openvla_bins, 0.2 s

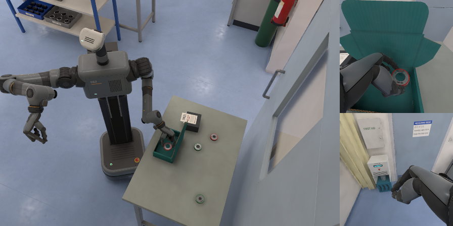R -590 129 1244, 42 81 41, -70 57 -42, 0, tips 15 37 123, 24 48 124, 6 44 69, -13 41 61. L -12 214 1799, -10 93 35, -99 -6 -12, 30, tips 17 -15 124, 26 -78 125, 6 -45 64, -14 -43 56. Base. Camera 1712, 5 -56 -83

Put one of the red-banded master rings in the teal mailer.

128 128 128 128 128 128 0 128 128 128 128 128 128 128 128 128 128 128 128 129 134 134 128 128 128 40 128 128 128 128 128 128 128 128 128 128 128 128 128 128 128
